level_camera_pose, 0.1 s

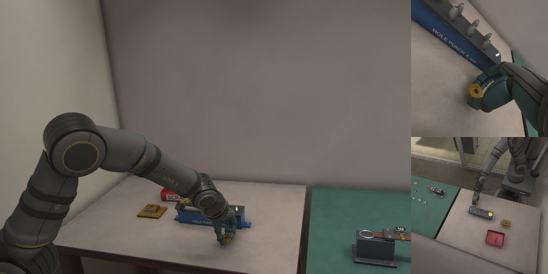R 11 520 797, 0 100 0, 55 0 84, 22, tips 13 22 104, 20 57 105, 5 56 104. Camera 534, -2 28 96, 100 8 0
R503630449500600500555500584022t500500500i500500500m500500500

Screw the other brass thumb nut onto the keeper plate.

R503626450500600500551500586007t502515496i498490498m500493498
